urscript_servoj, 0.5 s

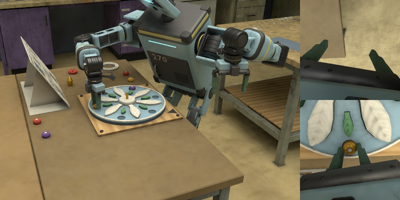R joints 113 20 -84 80 84 -93 80, 572 -92 48, 0 0 -100, 35 94 0, 35. L joints 154 78 -100 98 -79 113 -115, 422 496 243, 0 0 -100, -69 72 0, 110. Torso joints 382. Base. Camera 1612 985 835, -72 -53 -46, -60 80 1
servoj([1.9781, 0.3542, -1.4716, 1.3966, 1.4688, -1.6240, 1.3888]) # right
rq_move(175) # right
servoj([2.6929, 1.3633, -1.7478, 1.7136, -1.3794, 1.9775, -2.0000]) # left
rq_move(0) # left
set_torso([0.382])
set_base([0.000, 0.000, 0.0000])

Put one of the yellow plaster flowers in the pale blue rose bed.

servoj([1.9728, 0.3538, -1.4735, 1.3954, 1.4657, -1.6210, 1.3881]) # right
rq_move(152) # right
set_base([0.000, 0.000, 0.0001])
